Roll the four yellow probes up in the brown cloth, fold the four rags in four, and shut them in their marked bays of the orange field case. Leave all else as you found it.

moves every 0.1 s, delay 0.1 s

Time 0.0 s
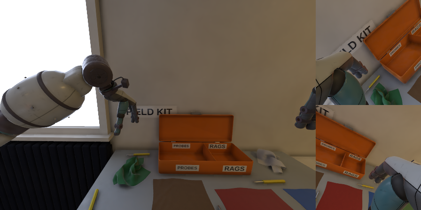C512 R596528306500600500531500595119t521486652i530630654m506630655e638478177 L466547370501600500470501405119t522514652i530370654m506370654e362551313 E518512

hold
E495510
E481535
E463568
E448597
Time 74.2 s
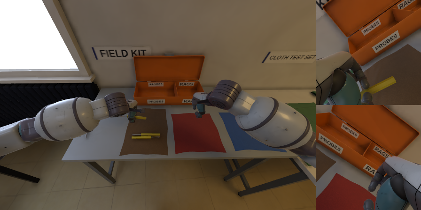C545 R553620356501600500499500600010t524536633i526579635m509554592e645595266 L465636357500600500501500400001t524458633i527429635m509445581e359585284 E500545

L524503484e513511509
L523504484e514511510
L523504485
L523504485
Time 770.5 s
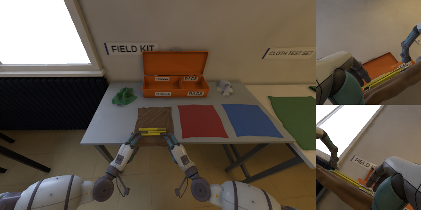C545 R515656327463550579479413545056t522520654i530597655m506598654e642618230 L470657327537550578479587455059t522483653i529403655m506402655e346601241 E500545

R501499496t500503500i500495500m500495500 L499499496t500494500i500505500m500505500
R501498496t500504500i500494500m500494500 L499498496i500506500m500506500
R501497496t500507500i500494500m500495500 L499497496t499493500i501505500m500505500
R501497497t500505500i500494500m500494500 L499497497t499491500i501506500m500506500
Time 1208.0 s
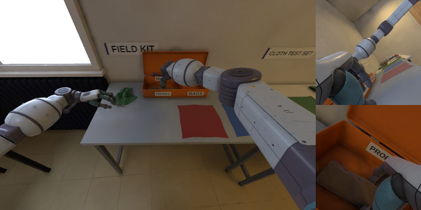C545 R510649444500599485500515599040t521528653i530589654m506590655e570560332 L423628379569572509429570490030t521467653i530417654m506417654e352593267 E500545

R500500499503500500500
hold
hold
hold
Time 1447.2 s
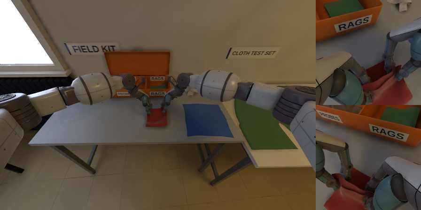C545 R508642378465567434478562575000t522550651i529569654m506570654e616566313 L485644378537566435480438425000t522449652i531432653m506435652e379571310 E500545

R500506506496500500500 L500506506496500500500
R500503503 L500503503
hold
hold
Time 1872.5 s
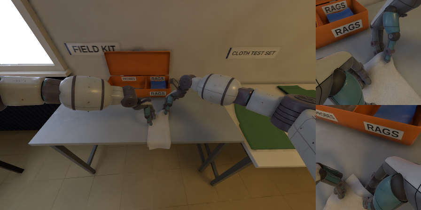C545 R511645379464569437478559577000t521549652i530568654m505568654e617573311 L489648364530589466484470406045t522475653i530409654m506409654e372547310 E500545

hold
hold
hold
hold
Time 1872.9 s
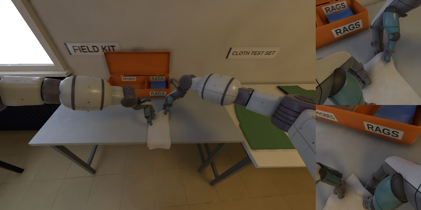C545 R511645379464569437478559578000t521549652i530568654m505568654e617573311 L489648364530589466484470406045t522475653i530409654m506409654e372547310 E500545

hold
Rt503519493i499488495
Rt502511497i499493498m501497499
Rt501500500i500501500m501503500
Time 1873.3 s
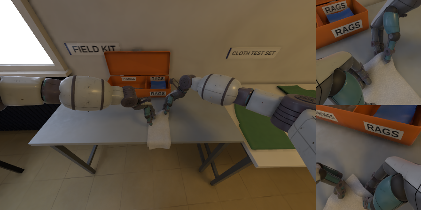C545 R512645379464569437478559578000t521549652i530568654m505568654e617573310 L489648364530589466484470406045t522475653i530409654m506409654e372547310 E500545

R500500502t500493501i500506501m500506501
Rt500492501i500506501m500506501 Lm500491502
Rt500493501
Rt500497500m500501500
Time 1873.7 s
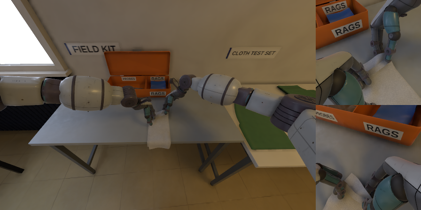C545 R512645379464569437478559578009t521544653i530573655m506574655e617573311 L489648364530589466484470406045t522475653i530409654m506409654e372547310 E500545

L500504500
Rt500499500i500502500m500502500
R500500501t500497500i500503500m500503500
hold
hold
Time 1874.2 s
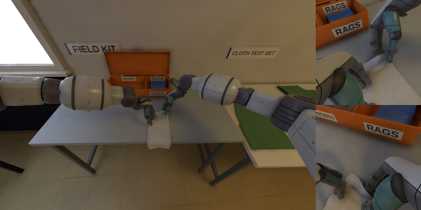C545 R512645379464569437478559578017t521539653i530577655m506577655e617573311 L489648364530589466484470406045t522475653i530409654m506409654e372547310 E500545

R500501501t500498500i500502500m500502500 Lm499492503
R500500502t500497500i500504500m500504500
hold
hold
hold
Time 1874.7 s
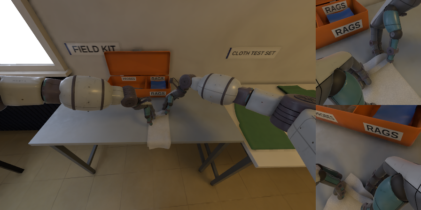C545 R512645380464569437478559578025t521536653i530581655m506581655e617572311 L489648365530589466484470406045t522475653i530409654m506409655e372547310 E500545

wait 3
Lm499491502
hold
R500501501
hold
hold
R500501502
R501500504t500499500
R501499507
R501498509
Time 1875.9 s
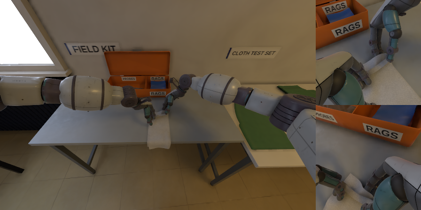C545 R512645380464569437478559577026t521535653i530582655m506581655e616573311 L489648364530589466484470406045t522475653i530409654m506409655e372547310 E500545

R501498511
R501497512m500501499e493495506
R501496513
R501495513t501499500i500501499m500501500
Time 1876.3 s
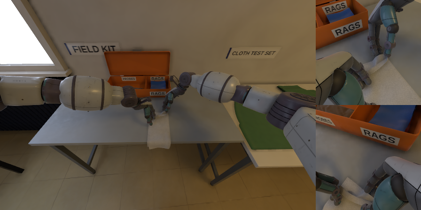C545 R512644385464569437478560577027t521534653i530582655m506582654e614572313 L489648365530589466484470406045t522475653i530409654m506409655e372547310 E500545

R502495513
R502494513t500498500i500502500m500501500 Lm500492502
R502494513t500499500m500501500
R501495512t500499500
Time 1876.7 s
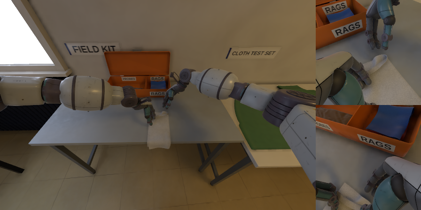C545 R513641390464569437478560577030t521533653i530583654m506583654e611571315 L489648365530589466484470406045t522475653i530409654m506409655e372547310 E500545

R501494512
R502494511t500499500m500501500
R502495510
R501496508
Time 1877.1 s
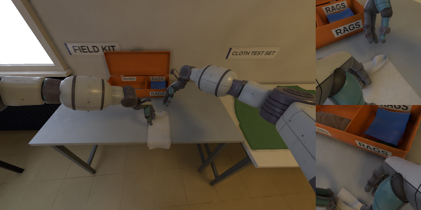C545 R514638394464569437478560577031t521532653i530584655m506584654e609570317 L489648365530589466484470406045t522475653i530409654m506409655e372547310 E500545

R500497506
R501497505 Lm499493501
hold
Lm499493502
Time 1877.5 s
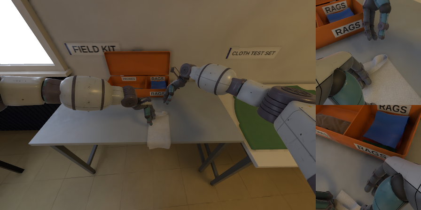C545 R514637396464569437478559577031t521532653i530584655m506584654e607569317 L489648365530589466484470406045t522475653i530409654m506409654e372547310 E500545

hold
hold
R498501498501500499500t500499500i500501500 L499503500
R496500495502500499500t500498500i500502500m500501500 L498502500
R494499490504499499500 L498500500
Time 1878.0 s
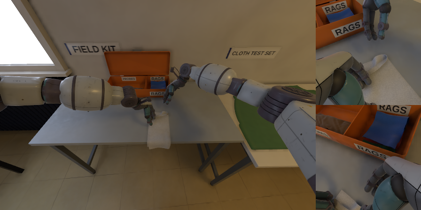C545 R513637396464570438479559578032t521532653i530584655m506584654e607569317 L489648365530589466484469406045t522475653i530409654m506409654e372547310 E500545

R493499487506499499500i500502500m500502500e514494494 L497497500
R490499483508500498500t500498500m500502500 L497495500499500500500m499495502
R489499480509500498500 L496493501m500497501
R487499478510500498500t500498500i500502500m500502500 L496491501m500501500
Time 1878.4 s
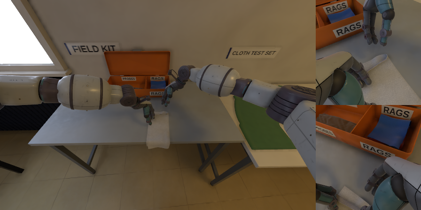C545 R510636390466576444480552583036t521530653i530586655m506587654e612567315 L488646364530589465484469406048t522475653i530409654m505403656e371546309 E500545

R488502478509500498500 L495491501499500500500m501505498e498491499
R488504478509500498500t500498500i500503500m500502500 L495493501m501506498
R490509479509500498500i500501500 L494494502
R490511481508499498500t500497500i500502500m500502500e507500494 L493495502
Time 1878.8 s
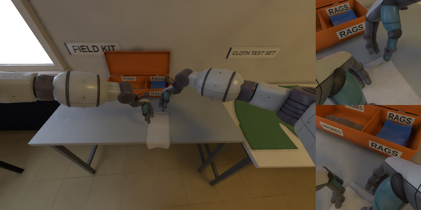C545 R506638382469584456481540590040t521528653i530589655m506589654e618565312 L486642365530589465484468407046t522475653i530409654m506408655e370543308 E500545

R490513482507500498500e504501496 L492495502
R492513487505500499500 L492497502
R496516491503500500500 L493499502
R499512497 L496498502
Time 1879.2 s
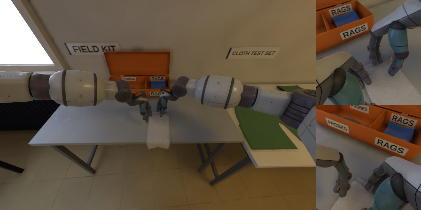C545 R502643376471588464482532593044t521525653i530590655m506590654e620567310 L483641366530589464484468407045t522475653i530409654m506409654e368542307 E500545

R500509499 L498498501
R499505500500500500500 L499500500
hold
hold
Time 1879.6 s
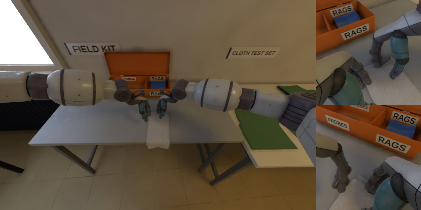C545 R502646376471589464482532593044t521525653i530590655m506590654e620569309 L482640366530589465484468407045t522475653i530409654m506409654e367542306 E500545

hold
hold
L500500500
R500501500
R500502500
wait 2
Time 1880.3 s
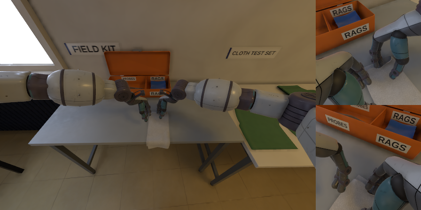C545 R502647376471589464482532593044t521525653i530590655m506590654e620569309 L482640366530589464484468407045t522475653i530409654m506409654e367542306 E500545

R500501500
hold
R500502499
hold
hold
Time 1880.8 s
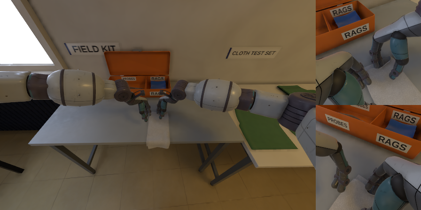C545 R502647375471589464482532593044t521525653i530590655m506590654e620569309 L482640366530589464484468407045t522475653i530409654m506409654e367542306 E500545

hold
hold
R500501500501500499500 L499499499
R499501499503500499500t501501500i500499500 L497498499
R499500499503500499500 L496498498
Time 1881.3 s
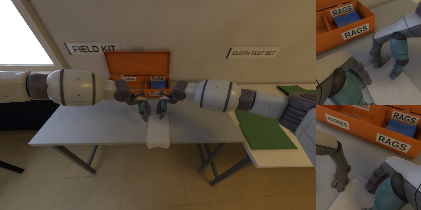C545 R502648375472589465482531593044t521525653i530590655m506590654e620569309 L481640366530589464484468407045t522475653i530409654m506409654e367542306 E500545

R499500498503500498500 L496498498
R499501499503501498500t500504500i500497500m500499500 L497498498
R498501499503501499500t500501500i500499500 L497497498
R499501499503500499500t500502500i500497500 L496498498
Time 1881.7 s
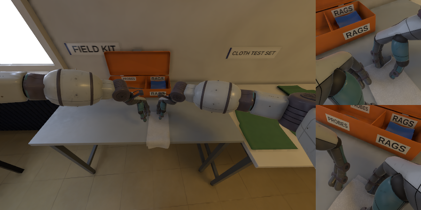C545 R502648375473591470484527595040t522528653i530588655m506590654e620569309 L480639365530589465484468407045t522475653i530409654m506409654e366542304 E500545

R499500498503500499500t500500501i500499500m500499500 L496498498
R499501498504500498500t500501500i500498499 L496498498500501500500
R498501498i500499500 L497497498
R498501498503500499500t500502500i500499500 L497497499
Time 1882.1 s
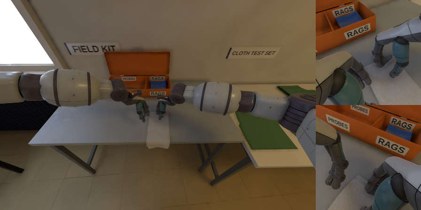C545 R501648375475593474484522596038t522529653i530586654m506588654e620570309 L478638364530589464483468407045t522475653i530409654m506409654e364541303 E500545

R498501497503501499500t500506499i500496500m500499500 L497498499
R498501497503501498500t500502500i500499500m500498500 L496498498
R498500497503501498500t500503500i500498500m500499500 L496498498
R498500497503500498500t500509498i500494498m500497499 L496497498
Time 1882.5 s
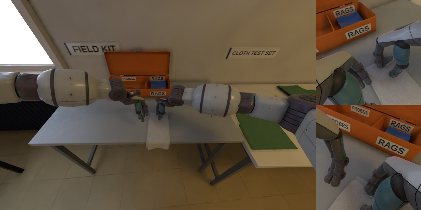C545 R501649374477595478486519597032t522532653i530584654m506587654e620571308 L477637363530589464483468407045t522475653i530409654m506409654e363541302 E500545

R498501496503500499500t500501500i500498500m500498500 L497498498
R498501496503500499500t500499501m500496501 L497497498
R499502496503501499500t500499501i500500501m500495501 L497498498501500500500
R497501495503501499500t500502500i500496500 L497497498
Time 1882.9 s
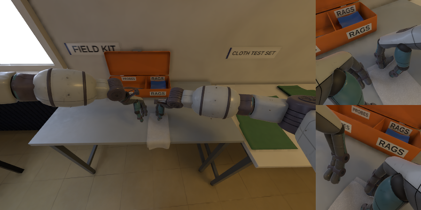C545 R500649373478596482486515598028t522535653i530582654m506584655e620572308 L476636363530589464483468407045t522475653i530409654m506409654e362540301 E500545

R497502493502500499500t500504500m500495500 L497498498
R497501495501500499500t500501500i500499500m500499500e499498502 L497499499
Rt500507499i500496499m500497499
Rt499500500i500499500m500498500 L500500500
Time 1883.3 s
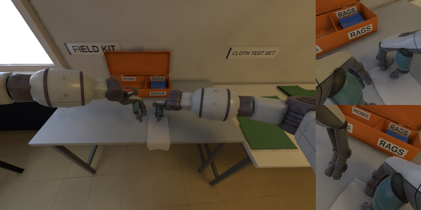C545 R499649371479597485487512598020t522538653i530578654m506579655e620572308 L474636362530589465483469406045t522475653i530409654m506409654e360540299 E500545

Rt500501500m500499500
Rt501508498i500495499m500497499
Rt500499500i500500501m500499500
Rt500502500i500499500m500499500
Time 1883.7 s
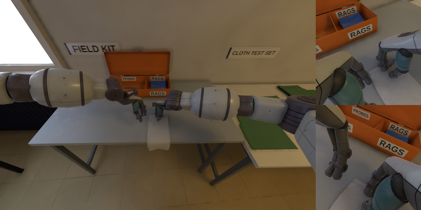C545 R499649371479597485487513598011t522544652i530574654m506576654e620572308 L474635362530589465483469406045t522475653i530409654m506409654e360540299 E500545

Rt500508498i500495498m500497499
Rt500498501i500501500m500500501
Rm500501501
hold
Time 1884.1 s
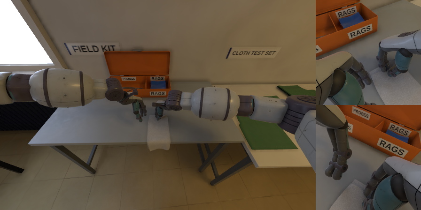C545 R499649371479597485487513598010t522544652i530574654m506575654e620572308 L475635362530589465483469406045t522475653i530409654m506409654e360540299 E500545

R500500499m500501500
hold
hold
hold
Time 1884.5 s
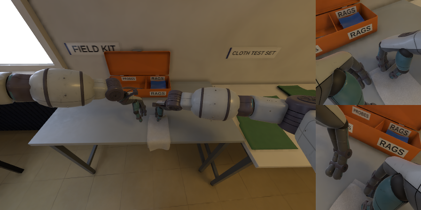C545 R499649371479597485487512598016t522540653i530576654m506576655e620572308 L475635362530589465483469406045t522475653i530409654m506409654e360540299 E500545

hold
hold
hold
hold
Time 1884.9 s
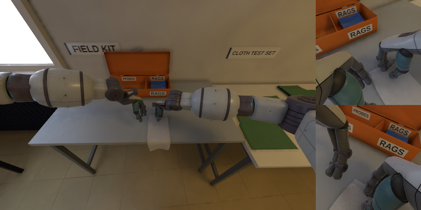C545 R499649371479597485487512598016t522540653i530576654m506576655e620572308 L475635362530589465483469406045t522475653i530409654m506409654e360540299 E500545

hold
hold
hold
hold
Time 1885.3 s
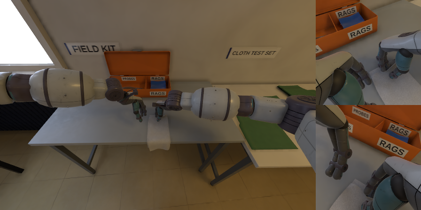C545 R499649371479597485487513598016t522540653i530576654m506576655e620572308 L475635362530589465483469406045t522475653i530409654m506409654e360540299 E500545

hold
R501498501t500499500i500501500m500501500 L499500499501500500500
R501495501499499501500t500498500 L499500497504501501500
R501491501t500497500i500503500m500503500 L498499494507502502500e495497495
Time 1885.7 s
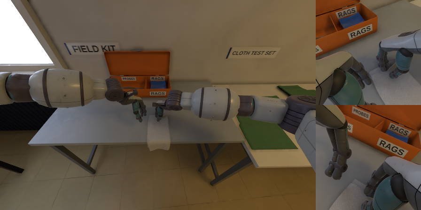C545 R499649371479597485487513598016t522540653i530577654m506577655e620571308 L474635362530589466483470406045t522475653i530409654m506409654e360540299 E500545

R501489501498499502500t500498500i500501500m500501500 L498499491509503502500e492497492
R502488499498497500500t500496500i500504500m500504500 L497499489512504502500
R503488497497495499500t500499500i500501500m500501500 L496499487514505503500
R502492494497493496500t500496500i500504500m500504500 L496499487515505503500
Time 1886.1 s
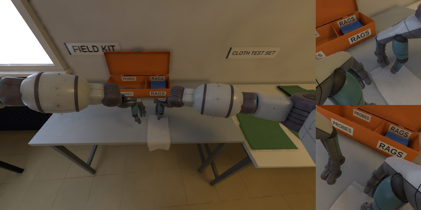C545 R500644370479596481483516597024t521536653i530580654m506580655e622568308 L473635358524595480479486403045t522475653i530409654m506409654e356541294 E500545

R501495493498491494500t500499500i500501500m500501500 L496499487515505503500
R501498492498490492500t500495500i500504500m500504500 L496500487515504503500
R501498492498490492500t500499500i500501500m500501500 L496500486514504503500
R501497492498490492500t500496500i500504500m500504500 L496500487514505503500e489511485
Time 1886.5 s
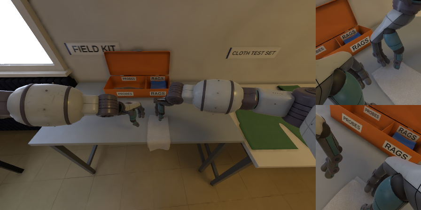C545 R501642367491597476472520594030t521532653i530583654m506583655e620564311 L471635353519598499473505404045t522475653i530409654m506409654e351546288 E500545

R502499492498490493500t500499500i500501500m500501500 L496500487515505503500e489511484
R502503491498492492500t500496500i500504500m500504500 L496500486515505503500
R501505491498494492500t500499500i500501500m500501500 L496500487515504502500
R500509490498496493500t500496500i500504500m500504500 L496501488513504502500
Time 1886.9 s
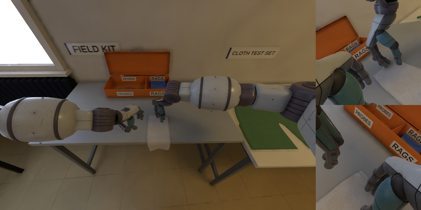C545 R502643364503597474464525590036t521530653i530586654m506586655e618561313 L469635350516597516466521408045t522475653i530409654m506409654e347550283 E500545

R500510493498498494500t500499500i500501500m500501500e491496507 L497501490511504502500
R500508495498499496500t500496500i500504500m500504500e493497505 L498500493508503502500
R500505497499499497500 L499501496505502501500
L499501498
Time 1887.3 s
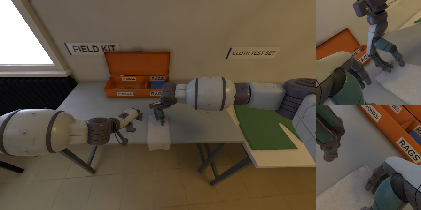C545 R503646361511595472463530588042t521527653i530589654m506590655e614560315 L468635346514594529461533414045t522475653i530409654m506409654e344554277 E500545

L500501499501500500500
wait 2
L500500500
R500501500
R500502500
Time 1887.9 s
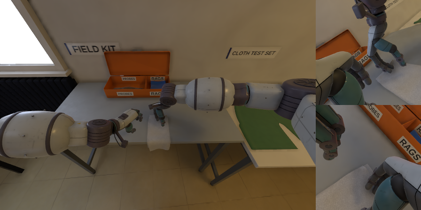C545 R503647360512595472463531588045t521526653i530591654m506591655e614561316 L468635346514594531461534414045t522475653i530409654m506409654e344555276 E500545

R500503500
hold
R500502500
R500502500
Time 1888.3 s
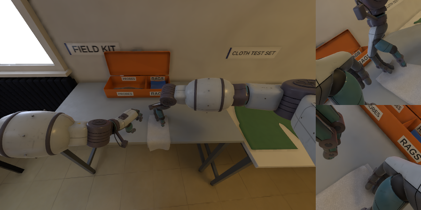C545 R503647360512595472464531588045t521526653i530591654m506591655e614561316 L468635346514594531461534414045t522475653i530409654m506409654e344555276 E500545

R500503500
R500503500
R500503500
R500502500
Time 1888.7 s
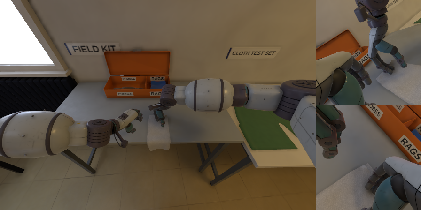C545 R503648361512595472463531588045t521526653i530591654m506591655e613562316 L468635346514594531461534414045t522475653i530409654m506409654e344555276 E500545

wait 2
R500502500
R500503501
R500503503
R500502506i500502501
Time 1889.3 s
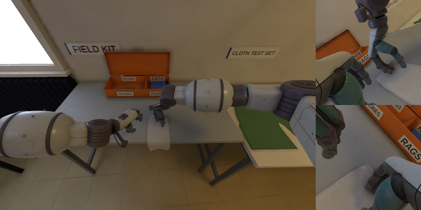C545 R503649361512595472463530588043t521526653i530589654m506590654e613562316 L468635346514594531461534414045t522475653i530409654m506409654e344555277 E500545

R500502508i500503501
R500503509
R500503510i500504501
R500503511499500500500
